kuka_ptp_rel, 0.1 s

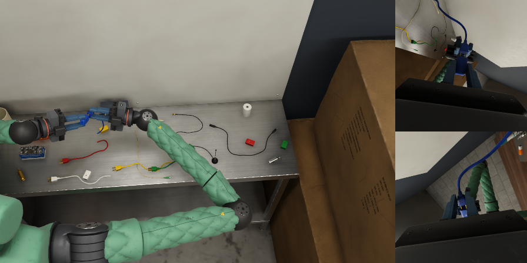R joints 33 67 -32 126 -17 38 -148, 607 -199 343, 8 98 16, -36 18 -91, 20. L joints 75 28 -66 137 43 -60 154, 555 -168 370, 44 -82 -35, 38 -18 91, 24. Torso joints 732. Camera -291 -546 1624, 53 -4 -85, -4 -100 2

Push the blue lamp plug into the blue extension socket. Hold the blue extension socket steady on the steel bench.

R: PTP_REL {A1 0.06, A2 -0.16, A3 -0.06, A4 -0.27, A5 -0.12, A6 0.18, A7 0.02}
R: GRIP(0.1)
L: GRIP(0.1)
